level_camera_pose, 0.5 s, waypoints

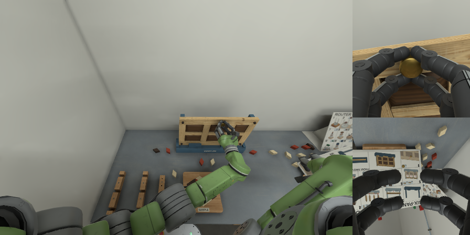R 546 490 183, 53 79 30, -23 -21 95, 20, tips 18 -18 131, 18 18 130, -18 18 131, -18 -18 130. L 263 522 462, 1 0 100, 98 17 -1, 0, tips 20 6 146, 18 -10 146, -18 -6 146, -18 6 146. Base. Head 0 45. Camera 833, 0 71 71, 100 0 0
R637622296553579530477479595020t500500500i500500500m500500500r500500500 L566631365501500600598517499000t500500500i500500500m500500500r500500500 B500500500 E500500

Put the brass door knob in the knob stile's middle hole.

R637622296553579530477479595019 L566631365501500600598517499022t499513501i500490502m500487501r500513501
